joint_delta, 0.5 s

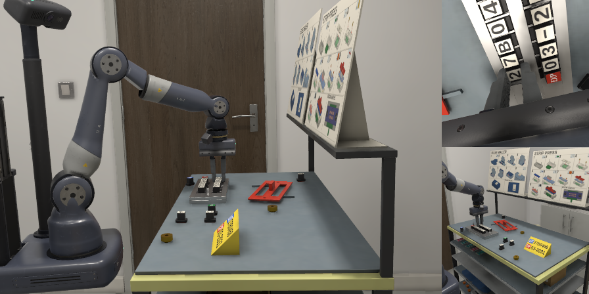R joints -14 25 83 0 72 114, 485 107 46, 1 1 -100, -98 18 -1, 18. Torso joints 363. Base. Camera 351 -1225 342, 11 98 -15, 99 -11 -4

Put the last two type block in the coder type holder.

R500501499500500500512
